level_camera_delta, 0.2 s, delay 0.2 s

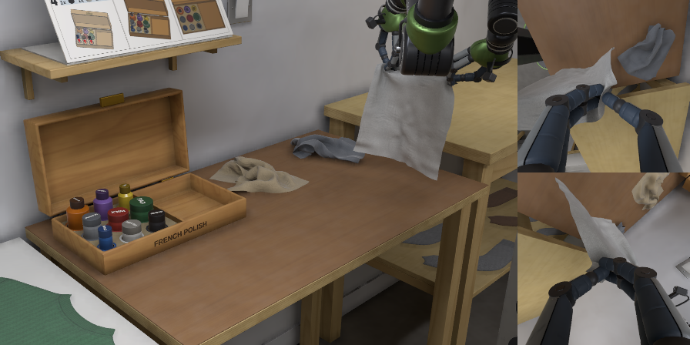R 476 410 1574, -50 66 56, -86 -45 -23, 0, tips 0 -1 140, 12 2 143, -12 7 145. L 344 411 1710, -1 100 -1, -44 0 90, 0, tips 0 6 142, 12 -8 144, -12 -12 146. Base. Camera 1527, 0 39 92, 100 -1 0

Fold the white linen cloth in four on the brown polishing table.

R506503501498504501500t500516489i500486492m500480489 L512501512501507499500t500480489i500517492m500522490 B500500500
